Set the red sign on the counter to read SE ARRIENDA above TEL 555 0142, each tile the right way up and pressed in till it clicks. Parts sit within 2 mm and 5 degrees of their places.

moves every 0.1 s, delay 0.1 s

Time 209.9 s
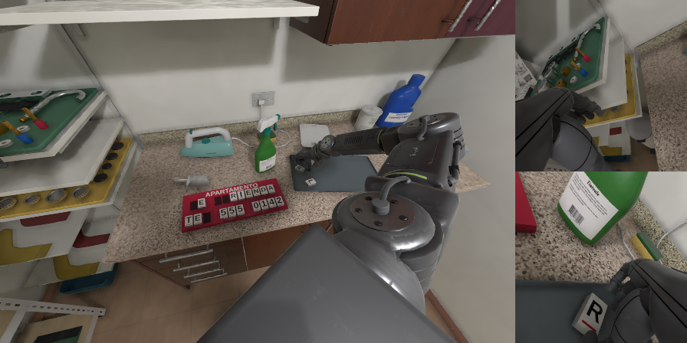C548 R549648392500600500426500567032t513508591i513570591m505536562r491534555l482533550e590557325 L387558296500600500567500426081t513510603i518411604m503410605r489410602l476412586e391514203 E459548

R500506499t500503499i501497500
R500512499t500505499i501495500
R500512498
Rt500505500i500495500
Rt500504500i500495500
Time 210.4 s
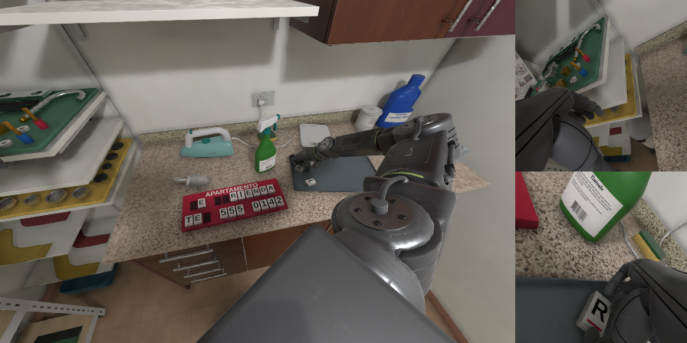C548 R549651392500600500426500567026t513512590i513566591m505536562r491534555l482533550e589558326 L387557296500600500567500426081t513510603i518411604m503410605r489410602l476412586e391514203 E459548

Rt500501500i500495500
Rt500502500i500497499
Rt501508499i502492497m500500498r500500498l500500498
Rt501515497i502487495m500500497
Rt501515496i502486495r500500497
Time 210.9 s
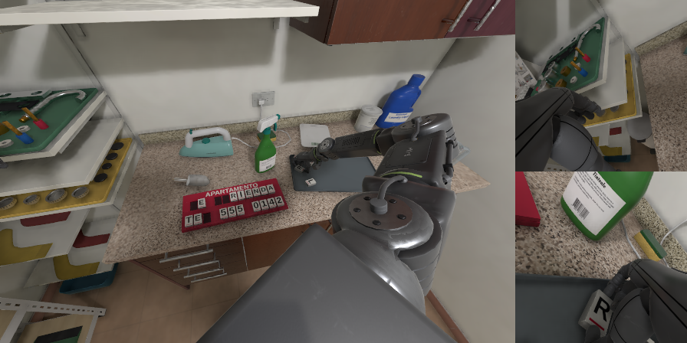C548 R549651392500600500426500567023t513514591i514563591m505536562r492534555l482533549e589558326 L387557296500600500567500426081t513510603i518411604m503410605r489410602l476412586e391514203 E459548

R500499499t501516496i502485495m500500497l501500498
Rm500500497r500500498
R500495499t502516495r500500498l501500498
R500487499i503484494m500500497r500500498l500500498
R497480494
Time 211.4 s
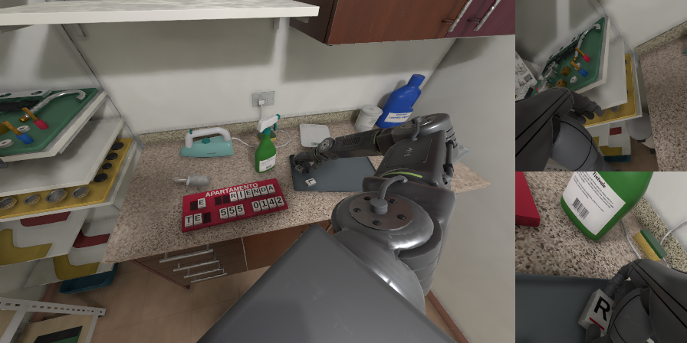C548 R549651392500600500426500567022t513515591i514563591m505536557r492533552l483533546e589558326 L387558296500600500567500426081t513510603i518411604m503410605r489410602l476412586e391514203 E459548

R491478485500502500500m500500498r500500498l500500498
R482480473500504500500
R475484464500506500500m500501498r500501498l500501499
R469487459500507500500
R462491456500509500500
